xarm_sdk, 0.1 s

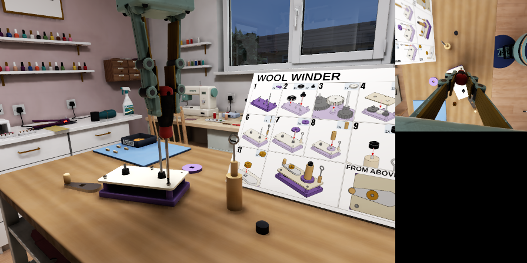R 605 11 219, 0 0 -100, -95 32 0, 31. Base. Camera 208 -296 270, 84 49 -22, 50 -87 -4
arm.set_servo_cartesian([604.9, 10.5, 219.3, -179.8, -0.1, -108.5])
arm.set_gripper_position(148)
base.move(0.0, 0.0, 0.0)

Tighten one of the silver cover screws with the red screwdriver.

arm.set_servo_cartesian([604.4, 11.4, 217.3, -180.2, 0.1, -129.5])
arm.set_gripper_position(0)
base.move(-0.1, 0.1, 0.0)
